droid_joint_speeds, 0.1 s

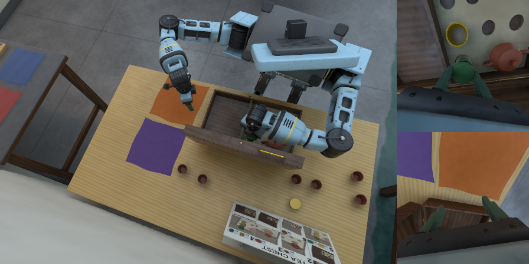R joints 149 68 -104 116 -72 94 102, 438 -331 137, -5 7 -100, -82 -58 0, 87. L joints 127 15 -85 103 94 -95 76, 449 5 94, 1 -1 -100, 21 98 0, 47. Torso joints 315. Base. Camera 865 98 1222, -26 -27 -93, -49 86 -11

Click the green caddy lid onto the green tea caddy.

[0.00, 0.00, 0.00, 0.00, 0.00, 0.00, 0.00, 0.21, -0.05, 0.01, -0.03, 0.02, -0.05, 0.03, 0.00, 0.67, 0.000, 0.000, 0.000, 0.00]
